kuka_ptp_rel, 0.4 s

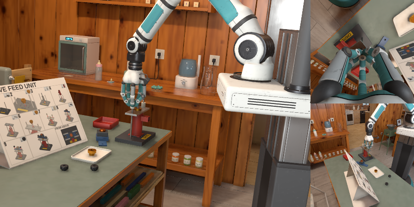R joints 30 37 107 0 37 -15, 506 -259 183, 0 0 -100, 96 -27 0, 14, tips 0 -14 146, 13 -5 146, 8 13 147, -8 13 146, -14 -5 146. Torso joints 810. Camera 313 1421 565, 6 -97 -22, -99 -7 8

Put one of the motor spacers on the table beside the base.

PTP_REL {A1 -0.76, A2 -5.05, A3 1.18, A4 -0.01, A5 3.88, A6 0.77}
GRIP(0.5)
